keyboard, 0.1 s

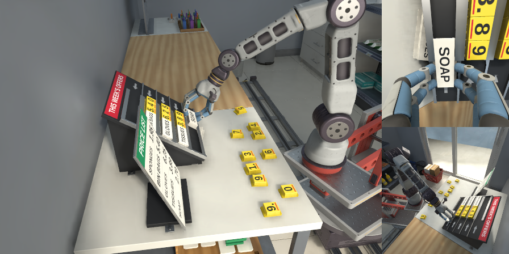R -18 564 960, -57 82 -7, -82 -57 -8, 34, tips 18 -25 146, 18 25 147, -18 25 146, -18 -25 147. Base. Camera 629, -2 55 84, 100 4 0

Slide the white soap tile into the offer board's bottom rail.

> d1 thumb 0 -2 0 index 0 1 0 middle 0 1 0 ring 0 -2 0
